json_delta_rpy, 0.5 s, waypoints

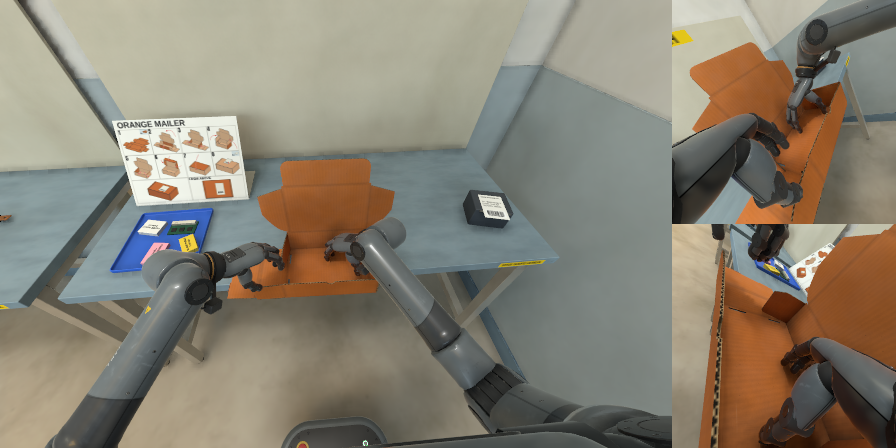R 545 -56 867, 2 1 -100, 64 77 2, 85, tips 16 -6 123, 28 96 125, 6 94 124, -17 97 121. L 462 142 957, 10 -24 -97, -72 66 -24, 52, tips 17 -13 124, 27 -81 125, 6 -81 125, -16 -82 121. Base. Camera 124 -5 1495, 68 -5 -73, -7 -100 0

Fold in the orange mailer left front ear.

{"right": {"position": {"x": -1.7, "y": -3.3, "z": -17.6}, "rotation": {"roll": 0.1, "pitch": 0.8, "yaw": 0.0}, "grip": 0.85, "thumb": {"thumb_x": 0.9, "thumb_y": 4.1, "thumb_z": 0.8}, "index": {"index_x": -0.1, "index_y": 0.0, "index_z": 0.0}, "middle": {"middle_x": 0.0, "middle_y": 2.0, "middle_z": 1.2}, "ring": {"ring_x": 0.1, "ring_y": -0.2, "ring_z": 0.6}}, "left": {"position": {"x": 29.6, "y": -9.6, "z": -35.4}, "rotation": {"roll": -2.0, "pitch": 3.2, "yaw": -8.5}, "thumb": {"thumb_x": 0.0, "thumb_y": 0.3, "thumb_z": 0.0}, "index": {"index_x": 0.0, "index_y": 0.6, "index_z": 0.0}, "middle": {"middle_x": 0.0, "middle_y": -0.3, "middle_z": -0.6}, "ring": {"ring_x": -0.4, "ring_y": 0.3, "ring_z": 0.0}}, "base": {"forward": -0.1, "left": 0.0, "turn_left": 0.0}}
